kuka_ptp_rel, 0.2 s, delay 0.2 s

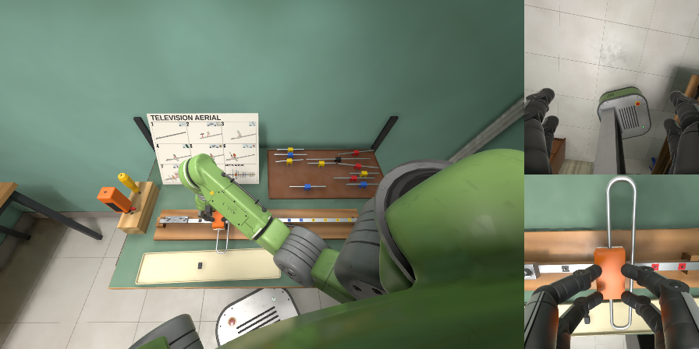R joints -28 -24 79 54 126 139 -91, 426 -15 105, 0 -1 -100, -41 -91 1, 21, tips 18 -18 147, 18 19 147, -18 19 147, -18 -19 147. L joints 100 -30 75 73 73 -163 137, 19 541 134, 0 0 -100, 96 -28 0, 126, tips 18 74 147, 18 -74 147, -18 -74 147, -18 74 147. Torso joints 788. Base. Head -25 55. Camera 97 -29 764, 52 -24 -82, -42 -91 0

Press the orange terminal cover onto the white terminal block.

R: PTP_REL {A1 0.07, A2 -0.05, A3 -0.31, A4 0.36, A5 0.37, A6 -0.31, A7 0.45}
R: GRIP(13.7)
R: SET_thumb({thumb_x 0.0, thumb_y -0.9, thumb_z 0.5})
R: SET_index({index_x 0.0, index_y 2.2, index_z 1.0})
R: SET_middle({middle_x 0.0, middle_y 1.1, middle_z 1.0})
R: SET_ring({ring_x 0.0, ring_y -1.7, ring_z 1.0})
